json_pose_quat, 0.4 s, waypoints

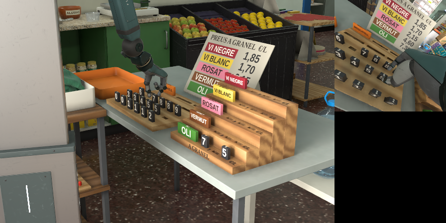R 364 -439 885, 19 8 -98, 28 -96 -3, 13, tips 15 27 125, 15 67 126, 6 43 74. Base. Camera -1323 -152 1398, 93 -18 -33, -20 -98 -1
{"arm": {"position": [0.364, -0.439, 0.885], "rotation": [0.027, -0.985, -0.139, -0.100], "gripper": 0.013, "thumb": [0.015, 0.027, 0.125], "index": [0.015, 0.067, 0.126], "middle": [0.006, 0.043, 0.074]}, "base": [0.000, 0.000, 0.000]}

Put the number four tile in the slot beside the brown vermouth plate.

{"arm": {"position": [0.455, -0.416, 0.874], "rotation": [0.038, -0.977, -0.139, -0.160], "middle": [0.006, 0.043, 0.073]}}
